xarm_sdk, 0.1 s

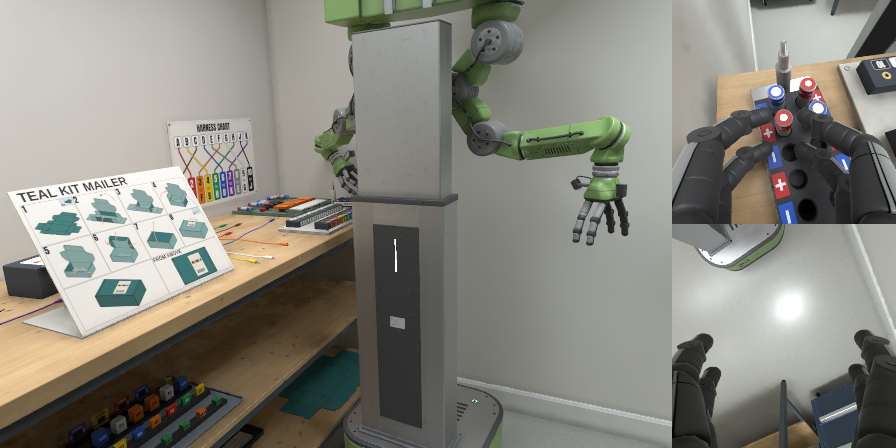R 40 -478 37, 0 0 -100, 89 -46 0, 126, tips 18 -74 147, 18 74 147, -18 74 147, -18 -74 147. L 370 428 74, -6 -69 -72, -99 11 -2, 22, tips 19 19 146, 18 -19 147, -18 -18 146, -18 19 146. Base. Camera -1335 -569 370, 82 54 -22, 54 -84 -5
right.set_servo_cartesian([40.0, -478.2, 37.4, -179.8, 0.0, 62.4])
right.set_gripper_position(850)
right.move_thumb(18.4, -73.8, 146.7)
right.move_index(18.4, 73.7, 146.7)
right.move_middle(-18.4, 73.7, 146.7)
right.move_ring(-18.4, -73.7, 146.7)
left.set_servo_cartesian([370.1, 427.7, 73.9, -178.6, -43.8, -97.1])
left.set_gripper_position(147)
left.move_thumb(18.7, 18.8, 146.5)
left.move_index(18.4, -19.0, 146.6)
left.move_middle(-18.4, -18.4, 146.1)
left.move_ring(-18.4, 18.7, 146.2)
base.move(0.0, 0.0, 0.0)

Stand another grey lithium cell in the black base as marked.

right.set_servo_cartesian([40.0, -478.2, 37.1, -179.9, 0.0, 62.4])
left.set_servo_cartesian([370.6, 450.5, 103.3, -178.3, -39.2, -96.4])
left.set_gripper_position(152)
left.move_thumb(17.7, 18.8, 146.4)
left.move_index(18.4, -18.8, 146.7)
left.move_middle(-18.4, -18.6, 146.0)
left.move_ring(-18.4, 19.2, 146.2)
